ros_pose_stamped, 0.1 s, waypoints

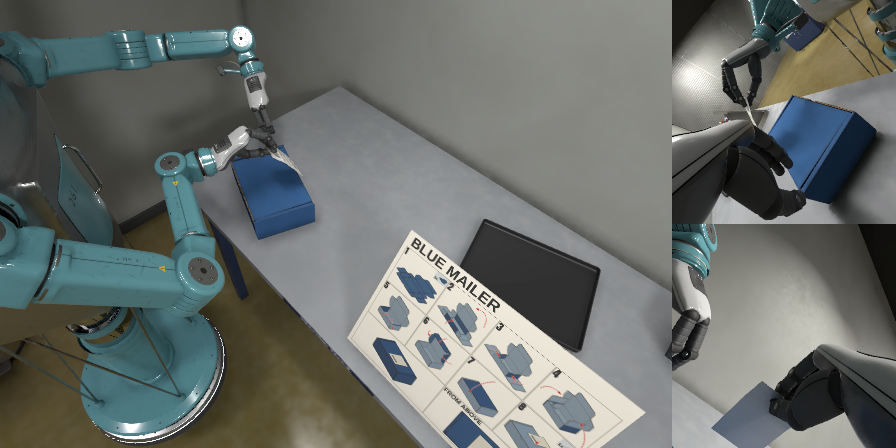R 533 40 987, 82 1 -57, 57 1 82, 0, tips 16 41 123, 21 50 125, 5 52 124. L 579 213 917, 19 -15 -97, 20 97 -11, 30, tips 15 -24 124, 21 -69 126, 4 -70 125. Base. Camera 360 -682 1622, 27 56 -79, 90 -43 1
right_pose: {position: {x: 0.5334, y: 0.0401, z: 0.9866}, orientation: {x: 0.623, y: 0.632, z: 0.328, w: 0.325}}
right_gripper: {position: 0.0000}
right_thumb: {thumb_x: 0.0158, thumb_y: 0.0411, thumb_z: 0.1230}
right_index: {index_x: 0.0210, index_y: 0.0501, index_z: 0.1247}
right_middle: {middle_x: 0.0050, middle_y: 0.0519, middle_z: 0.1238}
left_pose: {position: {x: 0.5786, y: 0.2133, z: 0.9171}, orientation: {x: 0.097, y: 0.988, z: -0.064, w: 0.100}}
left_gripper: {position: 0.0304}
left_thumb: {thumb_x: 0.0151, thumb_y: -0.0239, thumb_z: 0.1244}
left_index: {index_x: 0.0208, index_y: -0.0688, index_z: 0.1256}
left_middle: {middle_x: 0.0044, middle_y: -0.0697, middle_z: 0.1254}
base: {forward: 0.0000, left: 0.0000, turn_left: 0.000}

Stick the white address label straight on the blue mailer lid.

right_pose: {position: {x: 0.5196, y: 0.0717, z: 0.9649}, orientation: {x: 0.632, y: 0.622, z: 0.323, w: 0.330}}
right_thumb: {thumb_x: 0.0197, thumb_y: 0.0595, thumb_z: 0.1156}
right_index: {index_x: 0.0191, index_y: 0.0331, index_z: 0.1157}
right_middle: {middle_x: 0.0046, middle_y: 0.0446, middle_z: 0.1201}
left_pose: {position: {x: 0.5779, y: 0.2131, z: 0.9172}, orientation: {x: 0.092, y: 0.989, z: -0.063, w: 0.096}}
left_gripper: {position: 0.0303}
left_thumb: {thumb_x: 0.0152, thumb_y: -0.0239, thumb_z: 0.1245}
left_middle: {middle_x: 0.0044, middle_y: -0.0699, middle_z: 0.1255}
base: {forward: 0.0000, left: 0.0005, turn_left: 0.000}
